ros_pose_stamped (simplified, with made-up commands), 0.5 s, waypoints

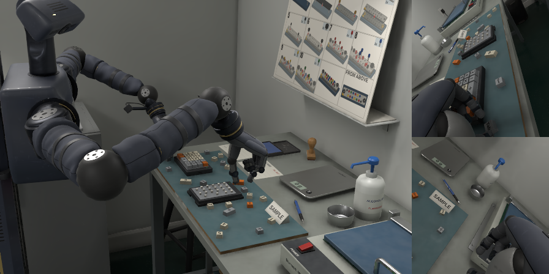R 506 -344 223, -9 -1 -100, 97 21 -9, 12, tips 15 28 124, 15 66 126, 6 43 74, -10 40 66, -21 39 60. L 422 275 38, 7 -11 -99, -47 87 -13, 11, tips 16 -28 125, 15 -65 125, 6 -43 74, -10 -40 66, -21 -39 60. Base. Camera 143 -1485 793, 21 91 -36, 97 -23 1
right_pose: {position: {x: 0.5059, y: -0.3439, z: 0.2227}, orientation: {x: -0.626, y: -0.778, z: 0.033, w: 0.030}}
right_gripper: {position: 0.0115}
right_thumb: {thumb_x: 0.0154, thumb_y: 0.0280, thumb_z: 0.1244}
right_index: {index_x: 0.0148, index_y: 0.0657, index_z: 0.1256}
right_middle: {middle_x: 0.0062, middle_y: 0.0434, middle_z: 0.0743}
right_ring: {ring_x: -0.0097, ring_y: 0.0404, ring_z: 0.0664}
right_little: {little_x: -0.0209, little_y: 0.0394, little_z: 0.0599}
left_pose: {position: {x: 0.4224, y: 0.2751, z: 0.0382}, orientation: {x: -0.244, y: 0.968, z: -0.064, w: 0.018}}
left_gripper: {position: 0.0110}
left_thumb: {thumb_x: 0.0156, thumb_y: -0.0283, thumb_z: 0.1246}
left_index: {index_x: 0.0150, index_y: -0.0654, index_z: 0.1255}
left_middle: {middle_x: 0.0061, middle_y: -0.0433, middle_z: 0.0742}
left_ring: {ring_x: -0.0096, ring_y: -0.0402, ring_z: 0.0662}
left_little: {little_x: -0.0214, little_y: -0.0389, little_z: 0.0600}
base: {forward: 0.0000, left: 0.0000, turn_left: 0.000}

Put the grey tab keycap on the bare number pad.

right_pose: {position: {x: 0.5059, y: -0.3437, z: 0.2228}, orientation: {x: -0.626, y: -0.778, z: 0.033, w: 0.030}}
right_gripper: {position: 0.0108}
right_thumb: {thumb_x: 0.0153, thumb_y: 0.0283, thumb_z: 0.1245}
right_index: {index_x: 0.0145, index_y: 0.0655, index_z: 0.1255}
right_middle: {middle_x: 0.0061, middle_y: 0.0435, middle_z: 0.0746}
right_ring: {ring_x: -0.0098, ring_y: 0.0404, ring_z: 0.0666}
right_little: {little_x: -0.0207, little_y: 0.0394, little_z: 0.0600}
left_pose: {position: {x: 0.4225, y: 0.2752, z: 0.0263}, orientation: {x: -0.243, y: 0.968, z: -0.064, w: 0.017}}
left_gripper: {position: 0.0014}
left_thumb: {thumb_x: 0.0150, thumb_y: -0.0334, thumb_z: 0.1239}
left_index: {index_x: 0.0154, index_y: -0.0589, index_z: 0.1247}
left_middle: {middle_x: 0.0058, middle_y: -0.0434, middle_z: 0.0747}
left_ring: {ring_x: -0.0096, ring_y: -0.0403, ring_z: 0.0662}
left_little: {little_x: -0.0213, little_y: -0.0389, little_z: 0.0600}
